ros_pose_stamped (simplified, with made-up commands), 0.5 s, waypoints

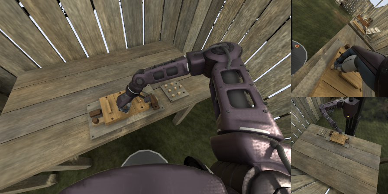R 367 77 84, 0 0 -100, -35 94 0, 0, tips 13 35 105, 20 43 105, 5 44 105, -8 34 55, -18 33 50. Base. Camera 123 -7 536, 58 -4 -82, -7 -100 0
pose: {position: {x: 0.3666, y: 0.0766, z: 0.0843}, orientation: {x: -0.178, y: 0.984, z: 0.000, w: 0.002}}
gripper: {position: 0.0000}
thumb: {thumb_x: 0.0128, thumb_y: 0.0350, thumb_z: 0.1048}
index: {index_x: 0.0203, index_y: 0.0428, index_z: 0.1053}
middle: {middle_x: 0.0051, middle_y: 0.0443, middle_z: 0.1052}
ring: {ring_x: -0.0080, ring_y: 0.0343, ring_z: 0.0553}
little: {little_x: -0.0181, little_y: 0.0330, little_z: 0.0501}
base: {forward: 0.0000, left: 0.0000, turn_left: 0.000}

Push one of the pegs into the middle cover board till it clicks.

pose: {position: {x: 0.3651, y: 0.0761, z: 0.0604}, orientation: {x: -0.177, y: 0.984, z: 0.000, w: 0.002}}
thumb: {thumb_x: 0.0131, thumb_y: 0.0425, thumb_z: 0.1021}
index: {index_x: 0.0183, index_y: 0.0358, index_z: 0.1036}
middle: {middle_x: 0.0052, middle_y: 0.0396, middle_z: 0.1037}
ring: {ring_x: -0.0080, ring_y: 0.0343, ring_z: 0.0512}
little: {little_x: -0.0171, little_y: 0.0330, little_z: 0.0466}
base: {forward: 0.0000, left: -0.0001, turn_left: 0.000}
